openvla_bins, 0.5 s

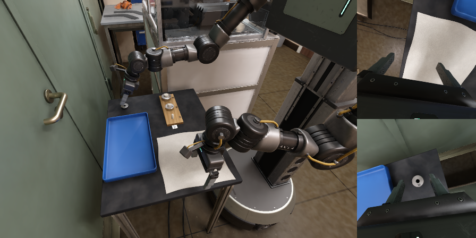R -277 -104 875, -47 69 56, -17 -69 71, 64. L 73 167 584, -15 74 66, -26 -67 70, 110. Base. Camera 594, 0 -72 -69

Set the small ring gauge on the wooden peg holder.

128 149 148 127 126 128 148 128 128 128 128 128 128 255 128 128 128
